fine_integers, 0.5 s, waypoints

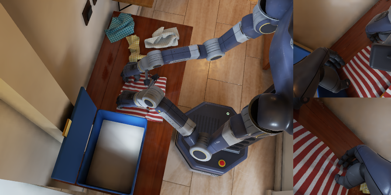R 590 -21 15, 1 0 -100, 99 14 1, 27, tips 15 26 124, 21 67 125, 4 68 125, -13 65 122, -27 70 109. L 551 134 103, -1 0 -100, -99 14 1, 39, tips 15 -20 124, 21 -74 125, 4 -74 125, -13 -75 122, -28 -77 109. Base. Camera 402 538 1233, 7 -37 -93, -97 -23 2
58978,-2089,1484,20582,23726,108,2678,1491,2555,12410,2102,6691,12549,377,6774,12501,-1286,6464,12201,-2725,7030,10941,55086,13415,10343,20522,-23673,-160,3866,1464,-2022,12449,2114,-7366,12538,417,-7408,12546,-1276,-7470,12154,-2771,-7654,10889,0,0,0

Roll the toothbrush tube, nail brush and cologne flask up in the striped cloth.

58110,-2189,1122,20625,23766,72,1189,1499,3266,12407,2101,5689,12556,377,5909,12502,-1288,5318,12109,-2737,6073,10944,55158,13362,10288,20631,-23598,-133,3873,1477,-1995,12450,2110,-7342,12535,421,-7415,12542,-1273,-7477,12150,-2765,-7673,10888,-7,24,0
